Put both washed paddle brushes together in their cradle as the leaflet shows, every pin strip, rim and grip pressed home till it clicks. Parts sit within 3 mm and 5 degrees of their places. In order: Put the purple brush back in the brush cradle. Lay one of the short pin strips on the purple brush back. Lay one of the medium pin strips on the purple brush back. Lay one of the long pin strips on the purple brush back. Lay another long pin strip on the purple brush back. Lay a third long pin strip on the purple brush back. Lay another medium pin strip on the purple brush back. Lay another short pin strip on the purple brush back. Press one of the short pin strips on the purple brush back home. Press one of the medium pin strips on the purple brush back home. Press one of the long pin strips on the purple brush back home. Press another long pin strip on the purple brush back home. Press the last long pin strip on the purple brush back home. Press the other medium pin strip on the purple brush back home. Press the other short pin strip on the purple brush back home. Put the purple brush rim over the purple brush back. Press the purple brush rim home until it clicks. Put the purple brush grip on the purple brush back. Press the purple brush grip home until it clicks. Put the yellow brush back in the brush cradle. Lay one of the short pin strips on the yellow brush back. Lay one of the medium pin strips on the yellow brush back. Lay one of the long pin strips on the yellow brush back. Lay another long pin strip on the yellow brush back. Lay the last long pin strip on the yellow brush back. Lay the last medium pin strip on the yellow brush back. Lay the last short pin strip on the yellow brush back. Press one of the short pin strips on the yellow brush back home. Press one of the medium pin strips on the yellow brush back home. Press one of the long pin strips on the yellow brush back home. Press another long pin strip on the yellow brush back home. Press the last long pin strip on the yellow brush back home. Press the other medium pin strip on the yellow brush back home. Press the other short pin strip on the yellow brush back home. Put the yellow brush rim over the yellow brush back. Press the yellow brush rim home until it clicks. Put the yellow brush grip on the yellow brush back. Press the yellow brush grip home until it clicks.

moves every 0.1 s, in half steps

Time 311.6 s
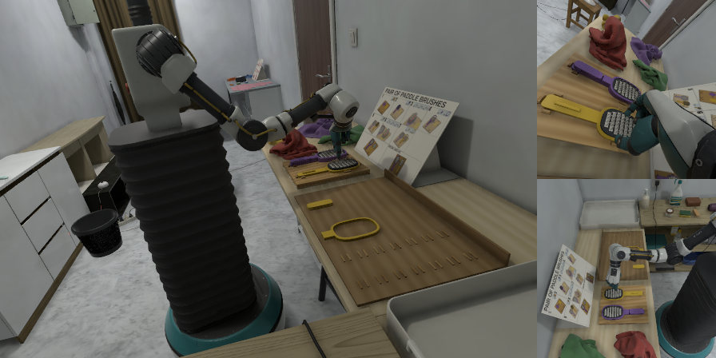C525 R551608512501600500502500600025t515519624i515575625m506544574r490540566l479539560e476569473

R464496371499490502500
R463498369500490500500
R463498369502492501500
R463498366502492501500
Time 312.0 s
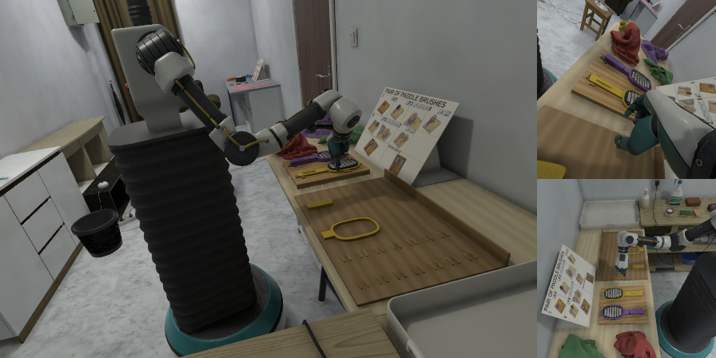C525 R544608485501600500495500600026t515519624i515575625m506544574r490540566l479539560e471569446

R463498369499490502500
R464498367499490502500
R463496369500492500500
R464496367500492500500
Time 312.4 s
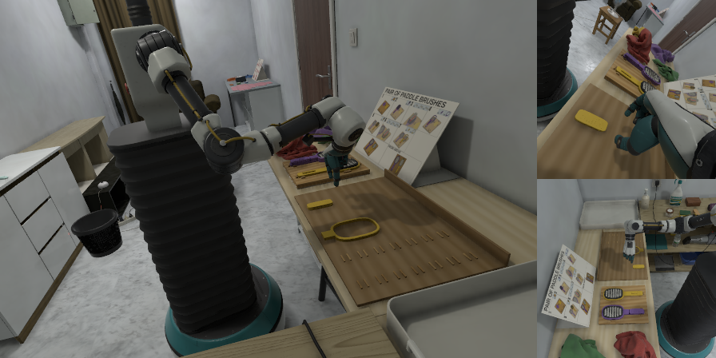C525 R538608461500600500490500599026t515519624i515575625m506544574r490540566l479539560e465559420

R463498369500490500500
R464504374502492501500
R465512380500492500500
R473526400499494502500
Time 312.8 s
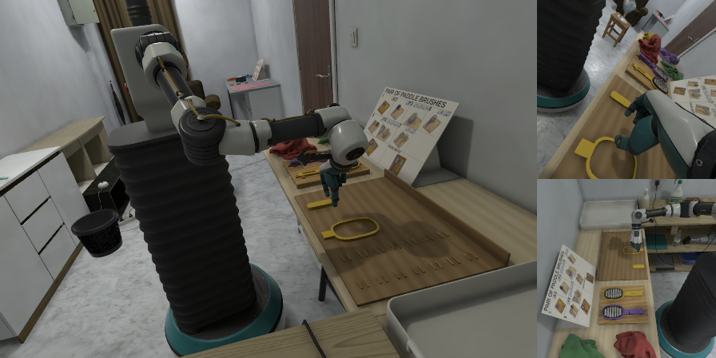C525 R530609430501600500483500599026t515519624i515575625m506544574r490540566l479539560e460543403

R480538427499494502500
R487544459
R492540484
R497530498
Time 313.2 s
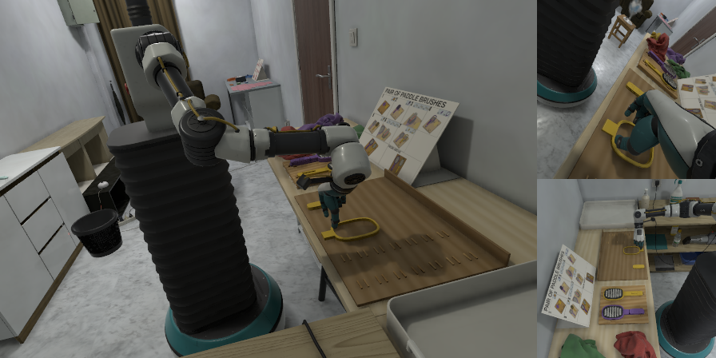C525 R527617420500600500480500598026t515519624i515575625m506544574r490540566l479539560e460545405

R499516502
R499506502
hold
hold
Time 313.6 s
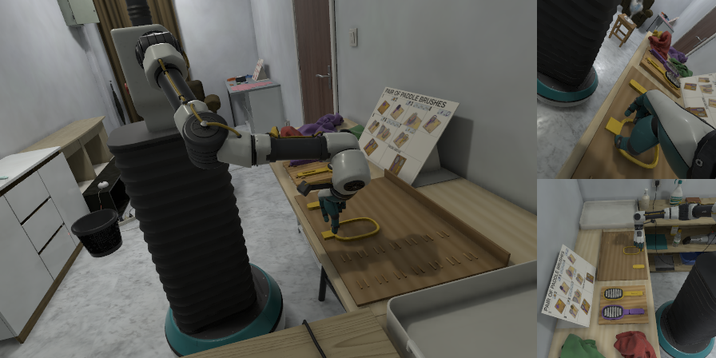C525 R527621420500600500480500598026t515519624i515575625m506544574r490540566l479539560e461547406

hold
hold
R498496503
R499496504
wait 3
R494504501
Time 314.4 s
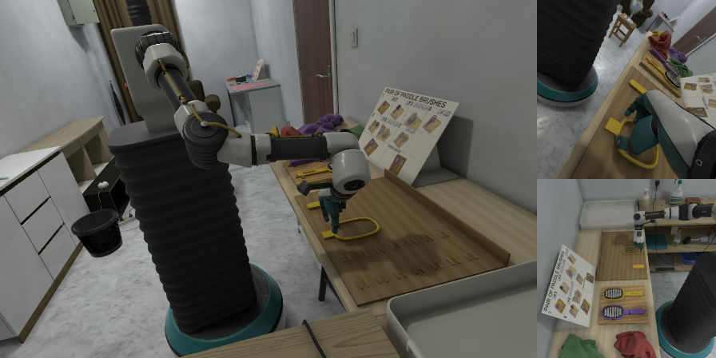C525 R527621420500600500480500598026t515519624i515575625m506544574r490540566l479539560e461547406

R490514500
R490520500500502500500
R491520499
R494520501
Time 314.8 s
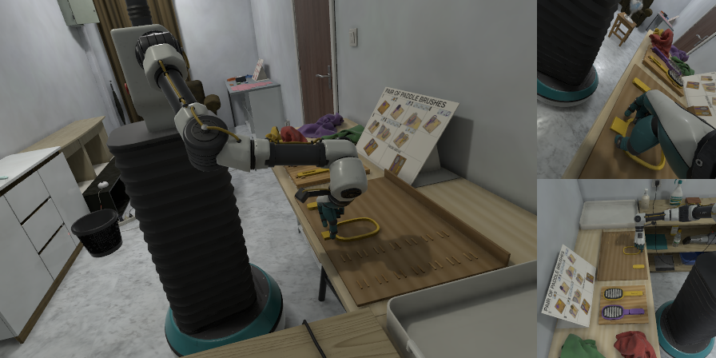C525 R526625419500600500481500598026t515519624i515575625m506544574r490540566l479539560e460549408

R497518500
R498512503
R499504502
hold
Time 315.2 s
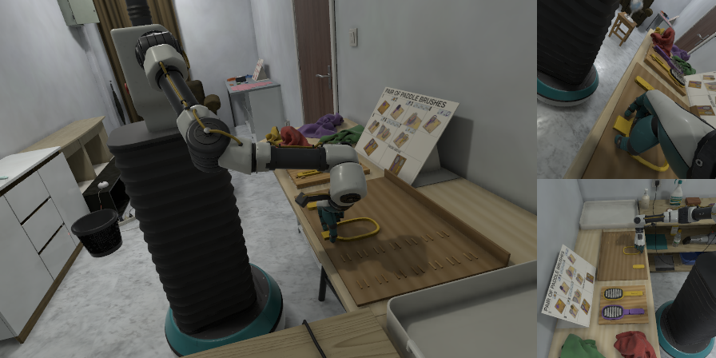C525 R526628419500600500481500598025t515519624i515575625m506544574r490540566l479539560e461551410

Rt500506500i500495500
hold
hold
Rt500504500i500494500
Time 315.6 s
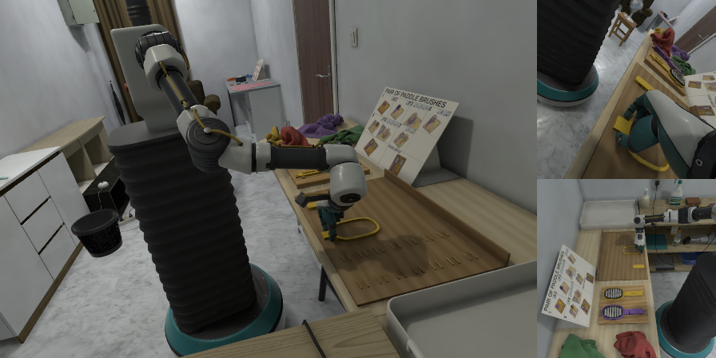C525 R526628420500600500481499598019t515524624i515573625m506544574r490540566l479539560e461551410

Rt500503500
Rt500503500i500494500
Rt500503500i501493499
Rt500503500i501492499
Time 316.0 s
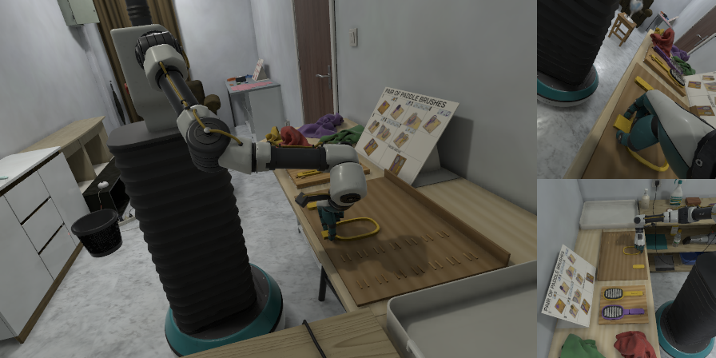C525 R526628420500600501481499598014t515527624i515569626m506544574r490540566l479539560e461551410

Rt500504500
Rt500501500i500497500
Rt500508498i501491498m500500498r500500498l500500498
Rt501514496i502485496m500500497r500500497
Rt501516495i502482495m500500497l501500497
Rt501516495i502482494m500500497r500500497
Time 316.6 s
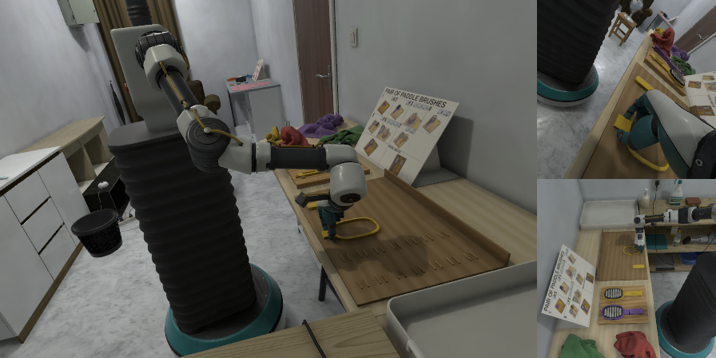C525 R526628420500600501481499598011t515530624i515567625m506544571r490540563l479539557e461551410

Ri503482495m500500497r500500497l501501497
Rm500500497r500500497
Rm500500497r500500497l500500498
R497498500m500500497r500500497l500500498
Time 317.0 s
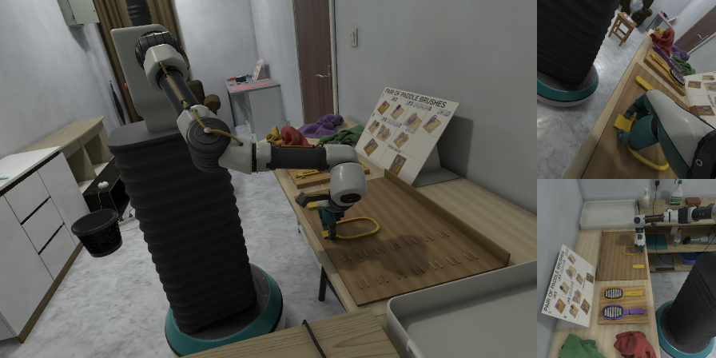C525 R526628420500600501481499598011t515530624i515567625m506544568r491540560l479540555e461551410

R497486500
R497470500m500500497r499501498l500501498
R499446504
R500430514
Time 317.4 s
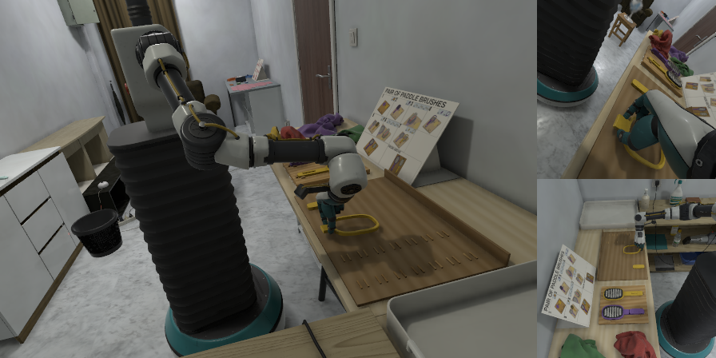C525 R526621420500600500481500598011t515529624i516567625m506544564r490541558l479541552e460547406

R503422541501500498500m500501498r500501499l500501499
R507426573
R512446604501500498500
R517468622501500498500r500501499
